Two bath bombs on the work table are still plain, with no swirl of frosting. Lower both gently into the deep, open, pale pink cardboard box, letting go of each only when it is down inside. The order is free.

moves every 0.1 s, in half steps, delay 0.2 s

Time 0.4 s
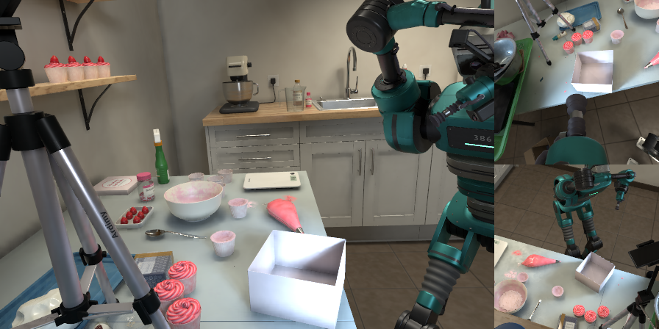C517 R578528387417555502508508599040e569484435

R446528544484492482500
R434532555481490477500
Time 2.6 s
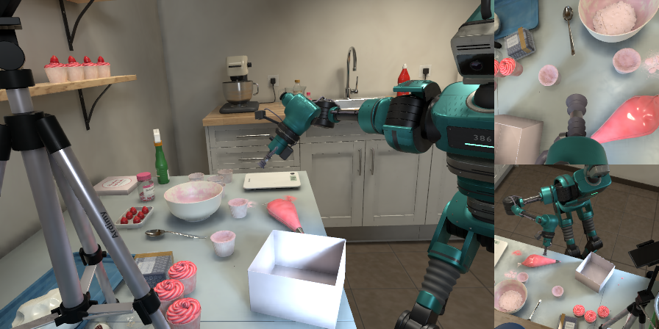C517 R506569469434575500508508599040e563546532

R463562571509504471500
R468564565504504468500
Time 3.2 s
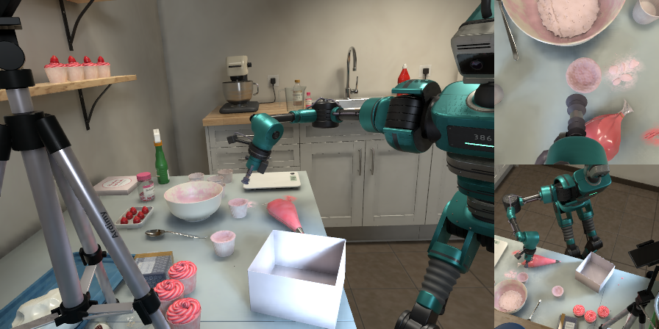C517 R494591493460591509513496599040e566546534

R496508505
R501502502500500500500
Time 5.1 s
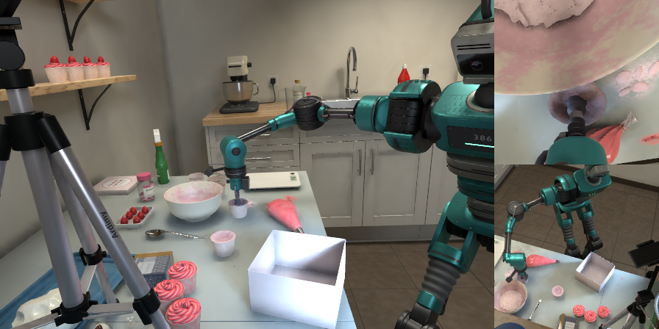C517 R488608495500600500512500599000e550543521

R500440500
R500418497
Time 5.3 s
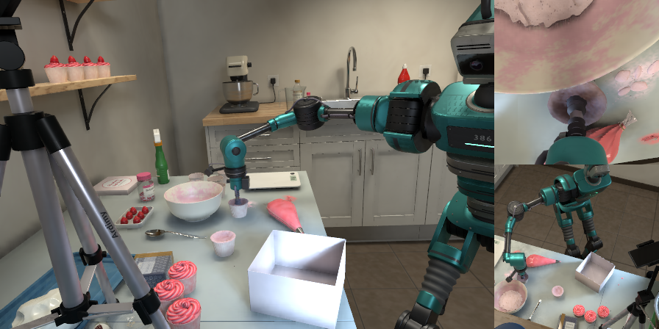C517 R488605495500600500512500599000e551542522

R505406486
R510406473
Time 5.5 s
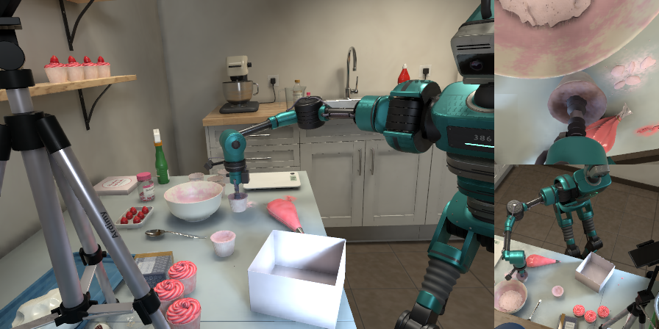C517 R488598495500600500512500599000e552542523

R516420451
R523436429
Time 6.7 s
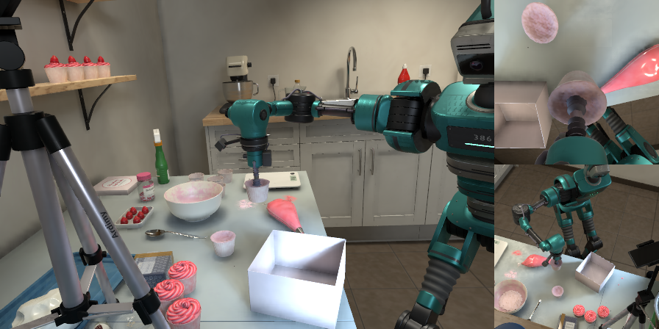C517 R505575447500600500512500599000e540535507

R533498402
R532500405
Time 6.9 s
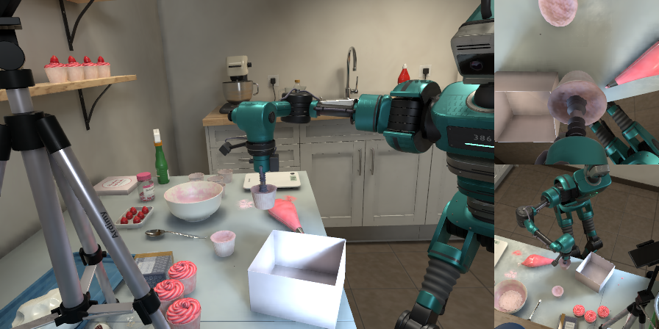C517 R510575433500600500512500599000e535534496

R532502411
R529506420
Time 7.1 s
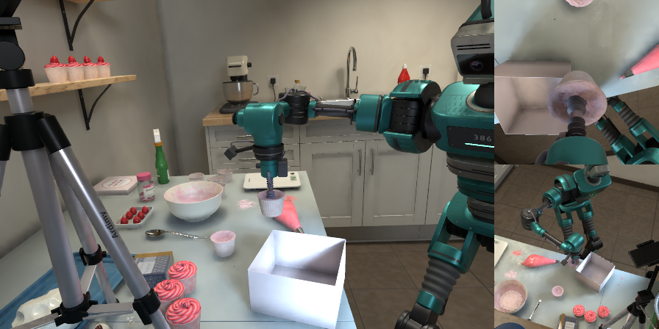C517 R513575423500600500512500599000e532533487

R521516443
R511520470
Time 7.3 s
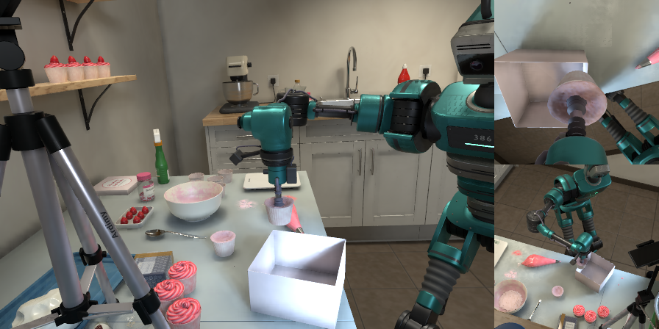C517 R516575415500600500512500599000e531533483

R503514490
hold
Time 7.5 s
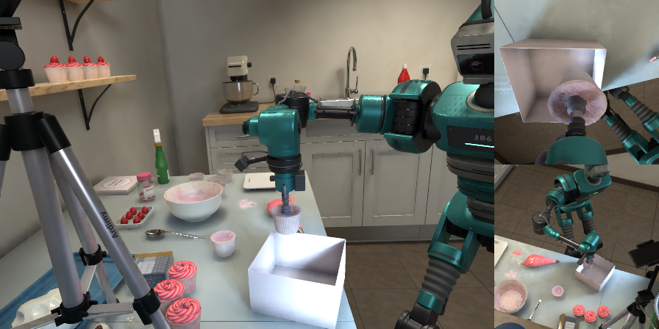C517 R519578408500600500512500599000e530534476

hold
hold
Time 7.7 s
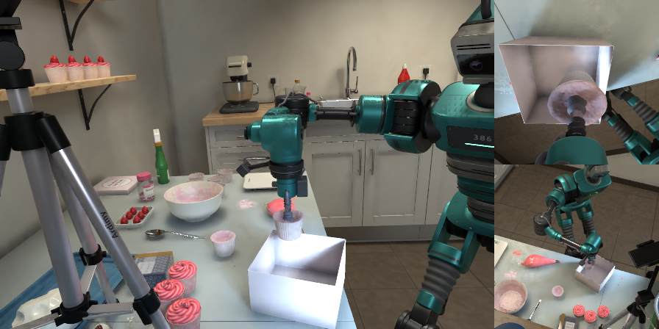C517 R519579407501600500512500599000e530534476

hold
R500516500
R500536500
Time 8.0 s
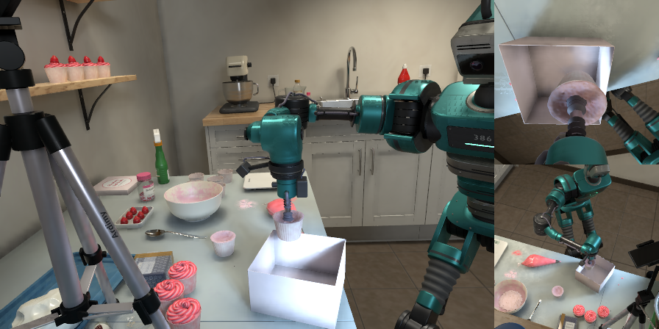C517 R519579407500600500512500599000e530534476

R500562500
R500584500501500502500
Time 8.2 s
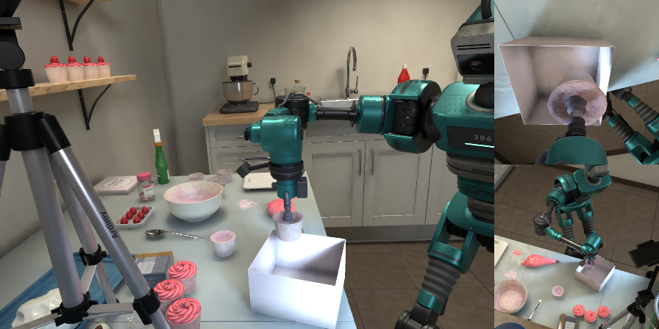C517 R519581407500600500512500599000e530536476

R500586500
R500576500
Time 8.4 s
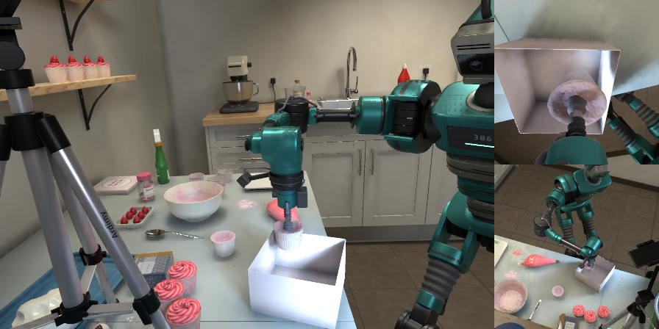C517 R519587407500600500512500599000e530537476

R498556501
R500534500
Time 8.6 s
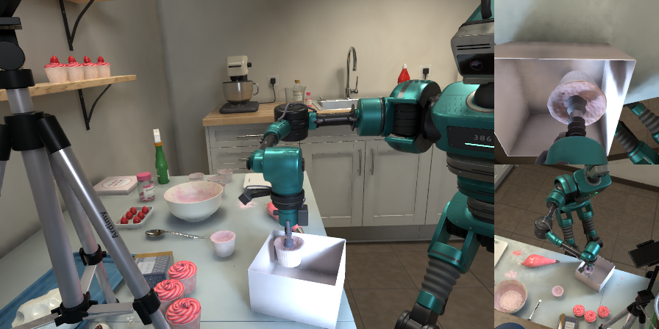C517 R519599407500600501512499599000e530543475

R500520500
R500514500
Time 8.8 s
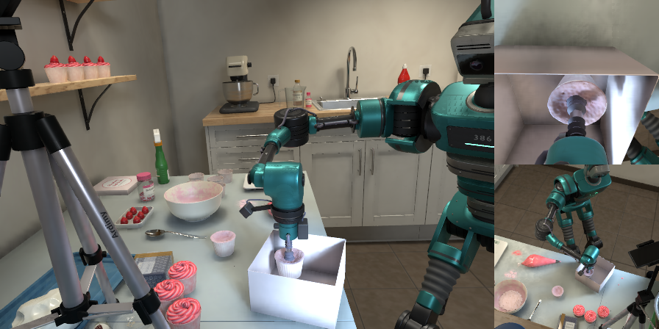C517 R519604407500600500512500599000e530545474

hold
hold
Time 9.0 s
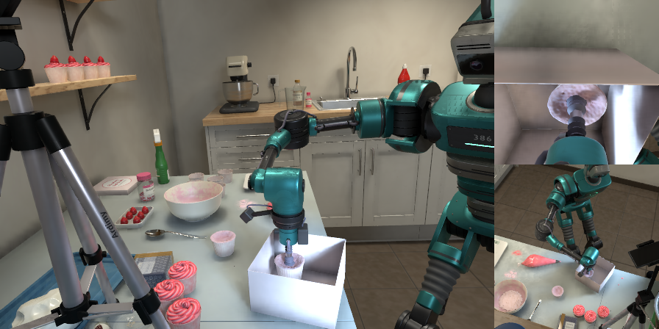C517 R519606407500600500512500599000e530546474

R500502500500500500530
hold
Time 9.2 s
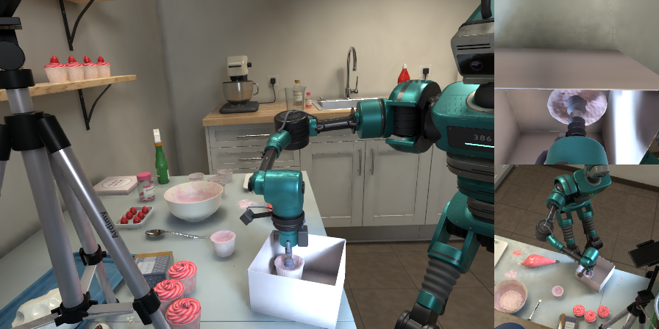C517 R519607407500600500512500599000e530546474

hold
hold
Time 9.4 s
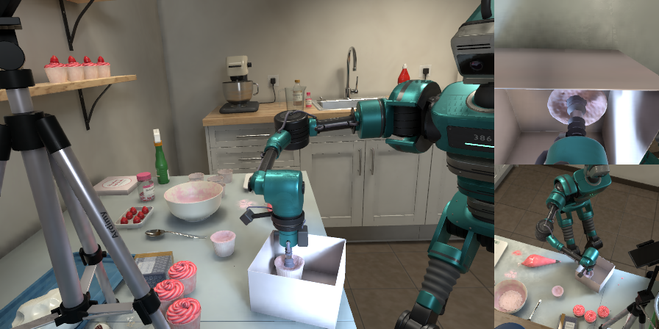C517 R519607407500600500512500599000e530546474

hold
hold
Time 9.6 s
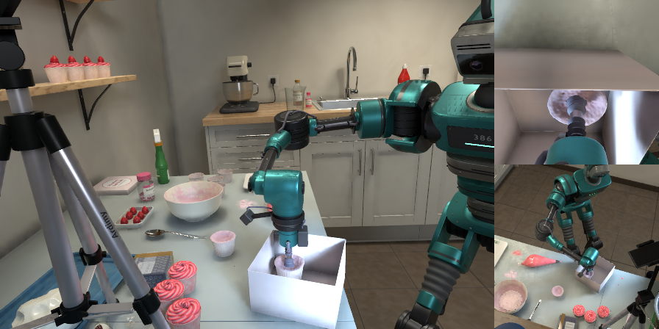C517 R519607407500600500512500599040e530546474

R500498500
R500484500498500501500
R500466500496500505500
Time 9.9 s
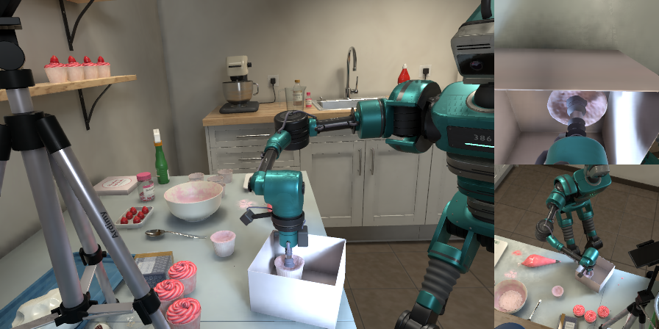C517 R519607407500600500512500599040e530546474

R500442500491500511500
R497420502487500517500e503460535
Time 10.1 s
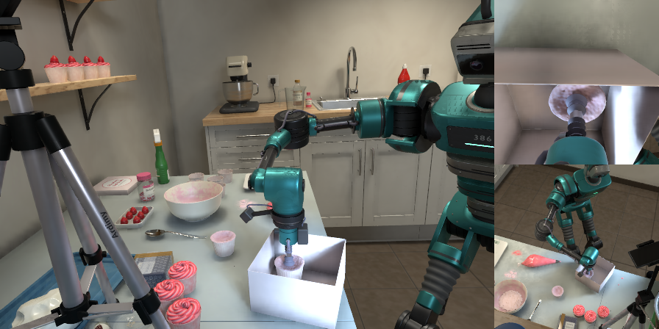C517 R519603407498600499512501599040e530544475

R486416518485500523500e507460547
R471424531483500527500e512470565
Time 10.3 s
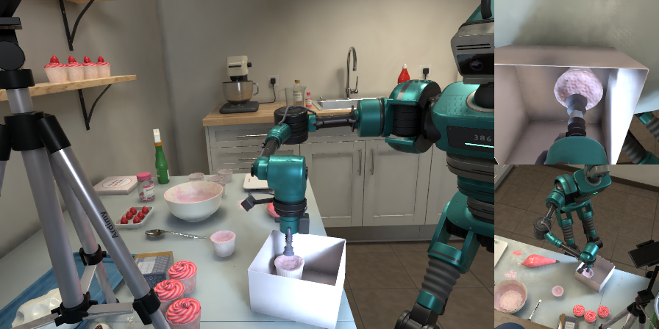C517 R519594407492599494512507599040e530540479

R454446548482500530500
R440470561485500531500
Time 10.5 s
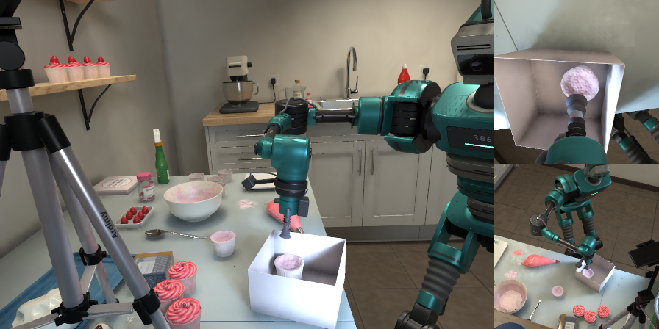C517 R516586411481597487510515598040e532537486

R434490570489500533500
R430502573493502532500
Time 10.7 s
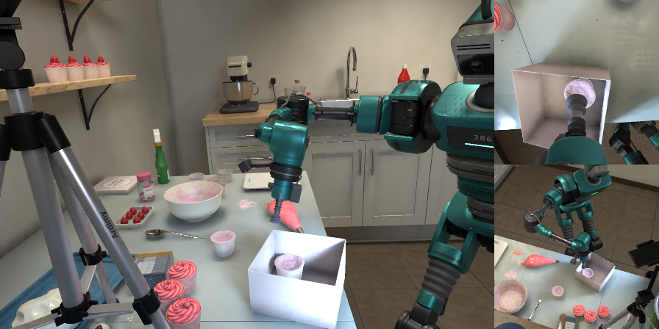C517 R509582417470594481508522597040e534536495

R430512573502504523500
R433522571512504513500
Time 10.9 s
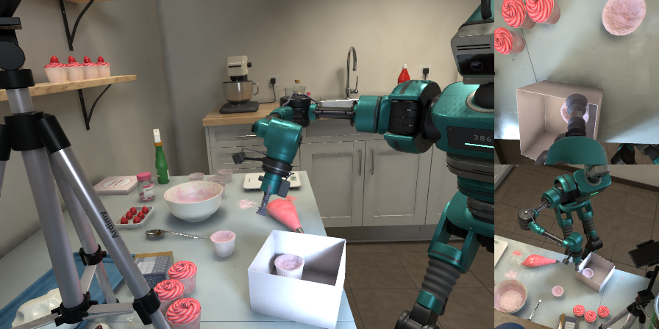C517 R503582423461590479506525597040e536537499

R438536565518504497500
R448544555515504484500
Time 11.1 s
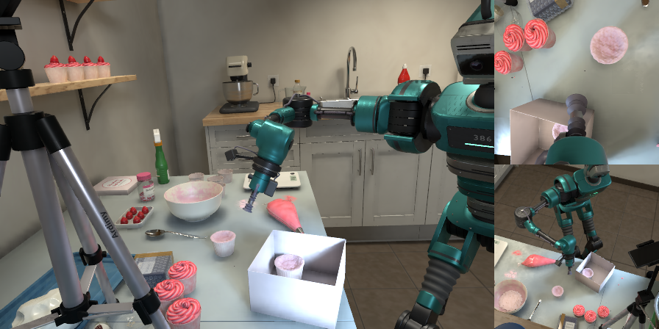C517 R495584431454587481506524597040e539538505

R464540539511502485500e494500492
R479530522507500490500
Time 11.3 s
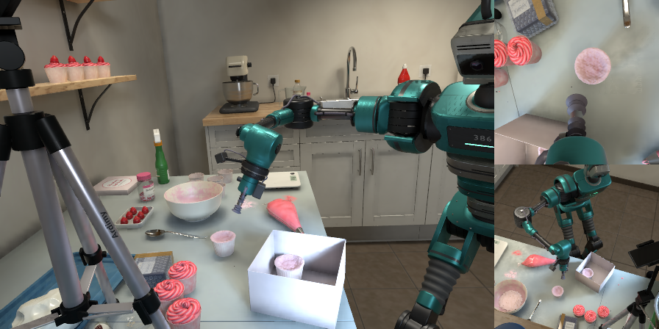C517 R489588438457589488508517598040e539539506

R491514509
R498506501500500497500
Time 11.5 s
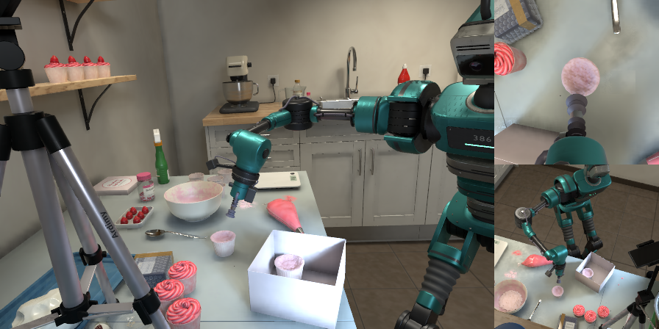C517 R485592442462592491509513599040e539540505

R500500500
hold
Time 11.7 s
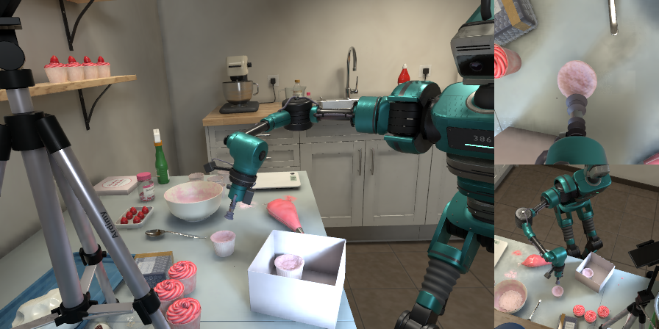C517 R485594442463593492509512599040e538540505

R500502500
R493510497502500489500
R486518495505500479500
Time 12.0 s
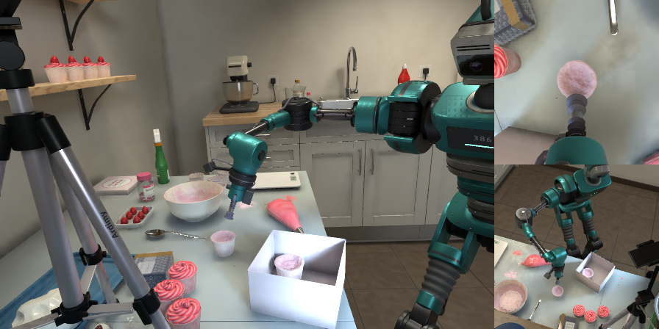C517 R485594442464593492509512599040e538540505

R484526495506500474500
R485530496507500468460
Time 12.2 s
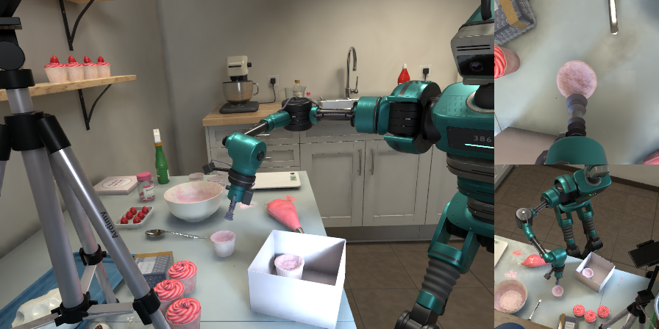C517 R484595442469595493510511599040e537540501

R488534497508500467500
R490534497506500471500
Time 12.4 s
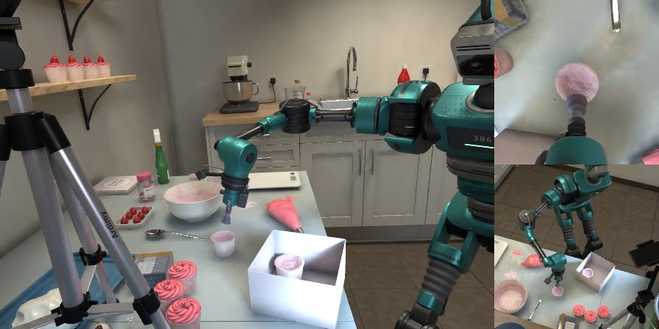C517 R482598442479598495511507599040e534542495

R493530497505500479500
R497526500502500489500
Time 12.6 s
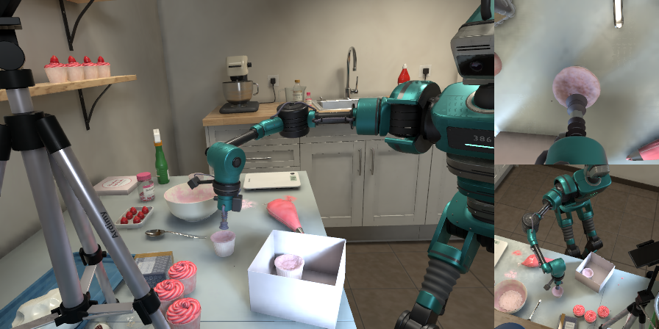C517 R481602441492600498511503599000e533544489

R500522500
R500514500
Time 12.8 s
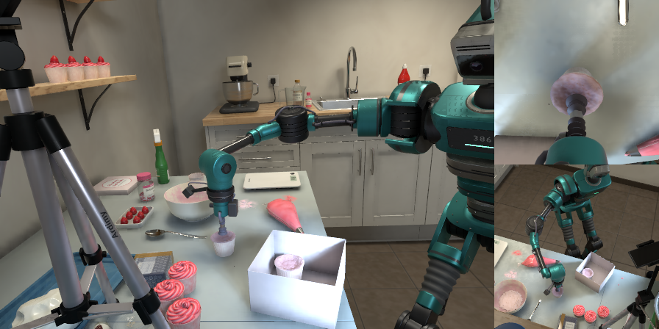C517 R480605441499600500512500599000e532545486

R499508498500500500500
hold
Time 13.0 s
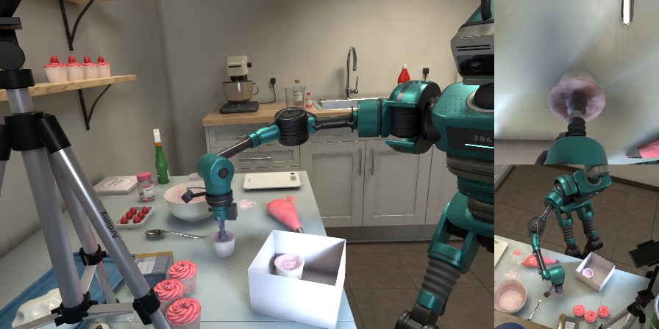C517 R480607441500600500512500599000e532546486

R500502500
hold
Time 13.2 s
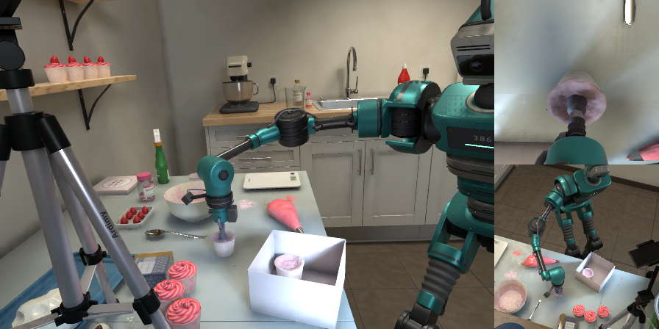C517 R480608441500600500512500599000e532546486

R500500500
R500486500
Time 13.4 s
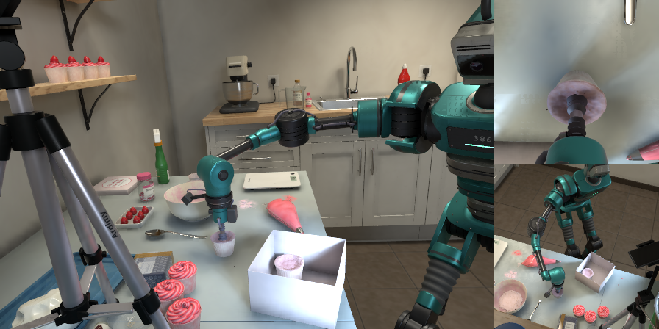C517 R480608441500600500512500599000e532546486

R500466500
R500438500
